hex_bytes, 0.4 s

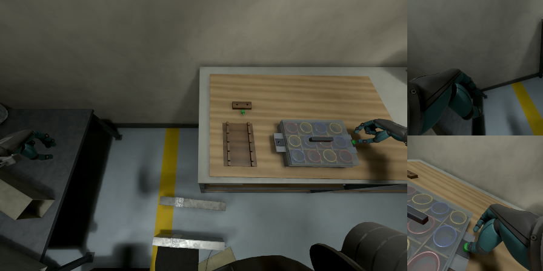R 662 597 262, -19 98 1, 2 -1 100, 15, tips 15 25 124, 15 68 125, 7 43 74, -10 40 66. L -525 497 164, 0 100 0, 33 0 -94, 27, tips 15 -26 124, 23 -68 125, 6 -68 125, -10 -40 66. Base. Camera 697, 0 91 40, 100 0 0

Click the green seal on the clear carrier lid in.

80981F8037F76387FBD6E800800800800800800800800800800800800800800800800800800B6C800800800800800800800800800800800800800800800
